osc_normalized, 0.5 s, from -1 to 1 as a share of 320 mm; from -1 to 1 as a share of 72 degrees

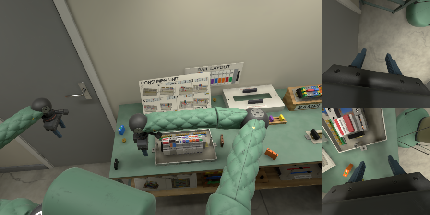R 506 76 112, 0 -1 -100, -98 -20 0, 66. L 543 587 132, 0 0 -100, -98 -22 0, 56. Camera 10 -181 992, 65 19 -73, 18 -98 -10

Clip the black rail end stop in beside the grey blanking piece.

[-0.153, 0.380, -0.002, 0.000, 0.000, 0.000, -0.19, 0.000, 0.000, 0.000, 0.000, 0.000, 0.000, -0.02]
